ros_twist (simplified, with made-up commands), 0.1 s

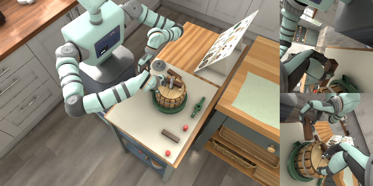R 506 -23 199, 24 6 -97, -18 98 2, 38, tips 13 14 105, 20 65 105, 5 64 105. L 358 32 155, 36 -12 -93, 35 94 1, 20, tips 13 -23 104, 20 -55 105, 5 -55 105. Base. Camera 793 -448 1016, -37 35 -86, 75 65 -6

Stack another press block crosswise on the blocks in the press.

right_twist: {linear: {x: 0.132, y: -0.156, z: -0.112}, angular: {x: -0.06, y: 0.18, z: -0.11}}
right_gripper: {position: 0.038}
right_thumb: {thumb_x: 0.000, thumb_y: 0.000, thumb_z: 0.000}
right_index: {index_x: 0.000, index_y: 0.000, index_z: 0.000}
right_middle: {middle_x: 0.000, middle_y: 0.000, middle_z: 0.000}
left_twist: {linear: {x: 0.165, y: -0.097, z: 0.088}, angular: {x: -0.01, y: 0.00, z: 0.72}}
left_gripper: {position: 0.005}
left_thumb: {thumb_x: 0.000, thumb_y: 0.000, thumb_z: 0.000}
left_index: {index_x: 0.000, index_y: 0.000, index_z: 0.000}
left_middle: {middle_x: 0.000, middle_y: 0.000, middle_z: 0.000}
cmd_vel: {linear: {x: 0.000, y: 0.000}, angular: {z: 0.00}}
